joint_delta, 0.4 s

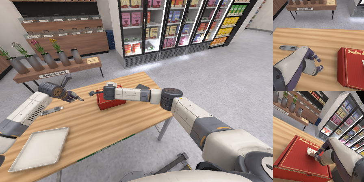R joints 68 8 -83 80 12 -72 83, 673 69 130, 34 5 -94, 94 -3 34, 0, tips 15 38 124, 17 49 125, 6 45 62, -10 43 56, -22 41 51. L joints 50 46 -46 88 51 -73 79, 651 283 119, 5 -50 -86, -74 -60 31, 5, tips 15 -32 125, 16 -61 126, 6 -44 74, -10 -40 66, -21 -39 59. Torso joints 673. Base. Head -13 44. Camera 130 -18 629, 70 -16 -69, -22 -98 0

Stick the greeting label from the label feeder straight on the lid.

R498499501498508499494500t502508498i502489496m500500500r500500500l500500500 L500500500500500500500501t500501500i500500500m500500500r500500500l500500500 B500500500 E501500
